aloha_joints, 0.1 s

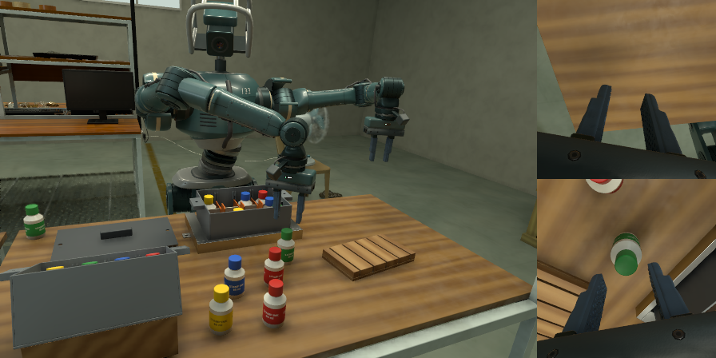R joints 105 -4 -118 60 -62 74 -83, 524 46 130, 0 0 -100, -65 -76 0, 45. L joints 131 78 -120 107 -79 98 7, 388 413 225, -1 0 -100, -35 -94 0, 33. Torso joints 408. Base. Camera 1243 -317 492, -87 37 -32, 37 93 6
[2.289, 1.369, -2.093, 1.861, -1.385, 1.717, 0.115, 0.30, 1.832, -0.077, -2.060, 1.053, -1.077, 1.283, -1.441, 0.41, 0.408, 0.000, 0.000, 0.000]

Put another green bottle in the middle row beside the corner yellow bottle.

[2.289, 1.369, -2.093, 1.861, -1.385, 1.717, 0.114, 0.30, 1.792, -0.093, -2.080, 1.041, -1.102, 1.254, -1.433, 0.36, 0.408, 0.000, 0.000, 0.000]
